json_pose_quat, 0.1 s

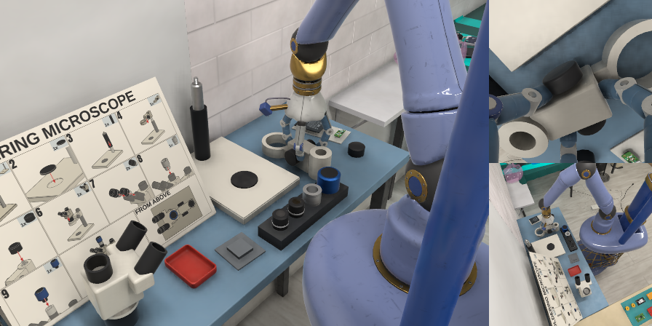R 459 -53 50, -1 1 -100, 66 -75 -1, 48, tips 0 -28 145, 33 19 146, -26 12 145. Base. Camera -267 510 678, 70 -40 -59, -50 -86 -2
{"arm": {"position": [0.459, -0.053, 0.050], "rotation": [0.006, -0.936, -0.353, 0.006], "gripper": 0.048, "thumb": [0.000, -0.028, 0.145], "index": [0.033, 0.019, 0.146], "middle": [-0.026, 0.012, 0.145]}, "base": [0.000, 0.000, 0.000]}

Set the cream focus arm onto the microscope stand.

{"arm": {"position": [0.460, -0.052, 0.076], "rotation": [0.007, -0.919, -0.394, 0.004], "gripper": 0.033, "thumb": [0.000, -0.002, 0.131], "index": [-0.010, -0.007, 0.119], "middle": [0.012, 0.001, 0.122]}}
